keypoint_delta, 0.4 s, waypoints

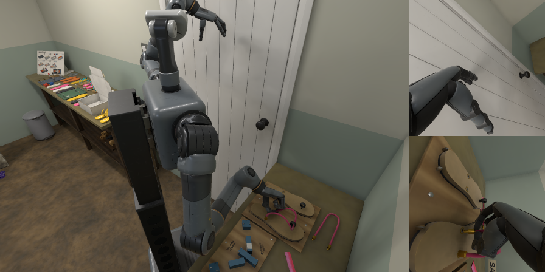R 291 807 535, 19 77 -61, 97 -5 23, 0, tips 16 36 107, 24 53 109, 6 45 65, -13 42 58. L 32 189 1116, 18 95 27, -98 19 2, 96, tips 17 13 122, 29 -106 123, 6 -107 125, -18 -107 121. Base. Camera 848, -2 58 81, 100 3 0

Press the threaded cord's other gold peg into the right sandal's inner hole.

R499501502495500498504500500t502504499i500496498m500500502r500499501 L500500500 B500500500
